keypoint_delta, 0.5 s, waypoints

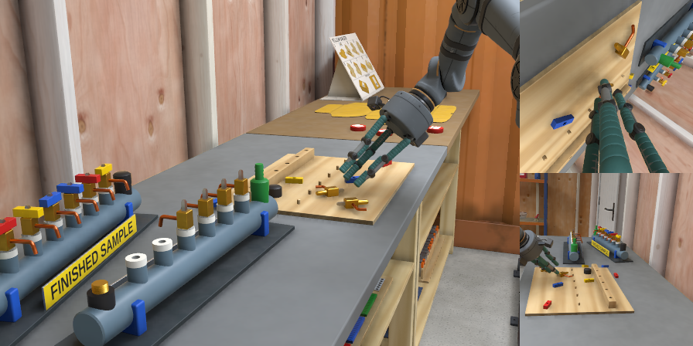R 185 344 1223, -71 66 -24, 5 -29 -96, 32. Base. Camera 397, -1 27 96, 100 2 0

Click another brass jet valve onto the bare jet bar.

R510513503489489492482475497
